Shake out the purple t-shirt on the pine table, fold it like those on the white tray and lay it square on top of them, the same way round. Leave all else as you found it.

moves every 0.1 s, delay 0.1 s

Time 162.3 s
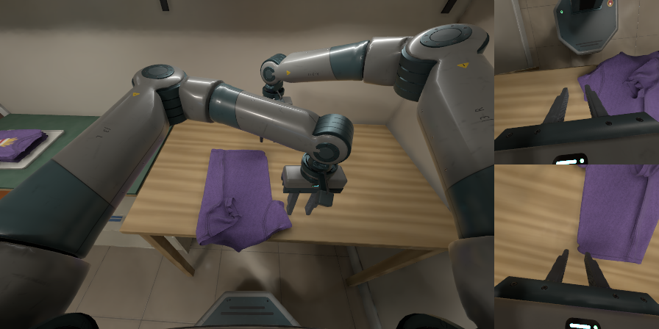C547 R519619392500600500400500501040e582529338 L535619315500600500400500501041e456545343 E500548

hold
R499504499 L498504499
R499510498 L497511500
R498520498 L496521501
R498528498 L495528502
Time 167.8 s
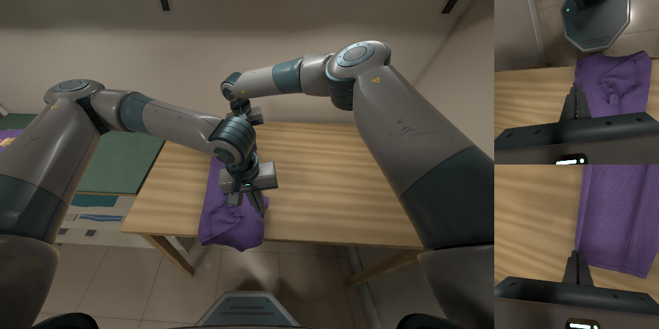C547 R505630392527596499404527501003e550536342 L505619317526597500403526501003e407552340 E500548

R486498499501500493500 L468498500499500494500
R486499499500500493500 L469501500500500494500
R487501499500500493500 L471504499500500494500
R488501499500500493500 L473506500500500494500
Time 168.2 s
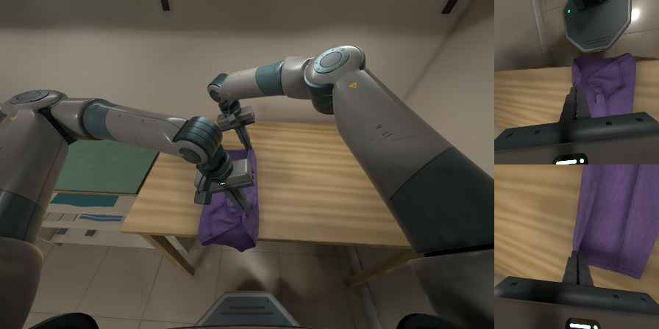C547 R500630392535594499406535501003e539539341 L495619318533594500406533501003e390555333 E500548

R490503499500500493500 L476508499500500494500
R490503499501500494500 L478510500500500494500e459512473
R492504499501500494500 L481511499500500495500
R493505499501500494500 L483513499500500495500
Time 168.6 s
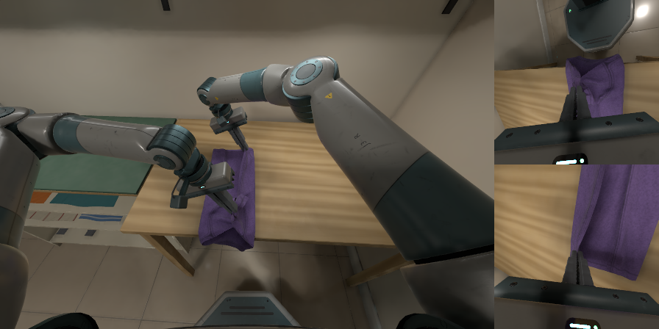C547 R497631392542591499409542501003e530543339 L487623318540592500408540501003e376559324 E500548

R495505499500500494500e475523493 L486513500500500495500
R496506499500500495500e478524494 L489514500500500495500
R497506499500500495500 L491514499500500495500
R498506499500499495500 L493514499500500496500
